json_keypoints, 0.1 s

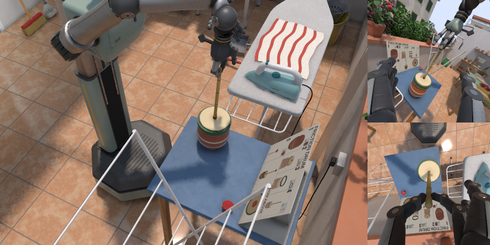R 587 0 448, -1 -1 -100, -5 100 -1, 6, tips 0 -13 144, 23 78 145, 0 11 145, -23 77 145. L 466 258 414, 63 -77 -7, -70 -60 39, 126, tips 0 76 145, 23 -74 147, 0 -74 147, -23 -74 147. Base. Camera 1016 -853 1364, -35 50 -79, 83 56 -1
{"right": {"points": [588.0, 1.0, 568.1, 587.5, -13.1, 448.3, 586.1, 13.2, 448.1], "thumb": [0.0, -12.9, 143.5], "index": [23.0, 78.0, 144.8], "middle": [0.0, 11.1, 145.2], "ring": [-23.0, 77.3, 145.0]}, "left": {"points": [390.9, 351.2, 422.3, 415.5, 214.3, 442.2, 517.4, 302.4, 385.6], "thumb": [0.0, 75.7, 144.9], "index": [23.0, -74.1, 146.5], "middle": [0.0, -74.1, 146.5], "ring": [-23.0, -74.1, 146.5]}, "base": [0.0, 0.0, 0.000]}

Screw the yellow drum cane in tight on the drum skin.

{"right": {"points": [588.5, 1.8, 566.5, 587.2, -9.2, 446.6, 587.2, 10.8, 446.4], "thumb": [0.0, 11.8, 129.7], "index": [23.0, 78.1, 144.7], "middle": [0.0, -25.6, 120.3], "ring": [-23.0, 78.0, 145.1]}, "left": {"points": [391.0, 351.2, 422.1, 415.7, 214.4, 441.9, 517.6, 302.5, 385.3]}, "base": [-0.1, -0.2, 0.000]}
